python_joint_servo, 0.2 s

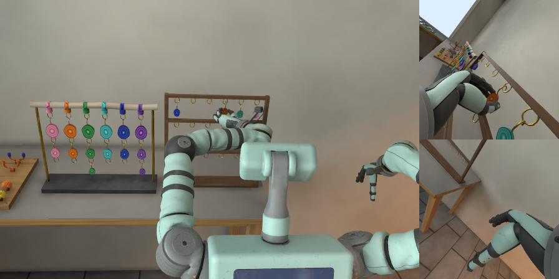R joints 80 148 -38 132 144 -68 43, 386 -359 1024, 0 0 -100, 100 0 0, 81, tips 13 -10 103, 18 89 104, 3 90 105. L joints 135 34 -92 80 81 -136 -123, 708 61 1138, 100 -1 0, -1 -100 0, 16, tips 12 -24 104, 18 -52 105, 3 -54 105. Torso joints 95. Base. Camera -585 250 1707, 88 -10 -47, -8 -100 6
right.servo_j([1.404, 2.574, -0.656, 2.308, 2.506, -1.191, 0.744])
right.gripper.move(0.081)
right.move_thumb(0.013, -0.010, 0.103)
right.move_index(0.018, 0.089, 0.104)
right.move_middle(0.003, 0.090, 0.105)
left.servo_j([2.352, 0.599, -1.602, 1.392, 1.422, -2.371, -2.147])
left.gripper.move(0.016)
left.move_thumb(0.012, -0.024, 0.104)
left.move_index(0.018, -0.052, 0.105)
left.move_middle(0.003, -0.054, 0.105)
torso.move(0.095)
base.move(0.000, 0.000, 0.000)

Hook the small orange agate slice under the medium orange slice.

left.servo_j([2.361, 0.610, -1.600, 1.435, 1.472, -2.427, -2.096])
left.gripper.move(0.002)
left.move_thumb(0.014, -0.038, 0.100)
left.move_index(0.017, -0.042, 0.102)
left.move_middle(0.003, -0.050, 0.104)
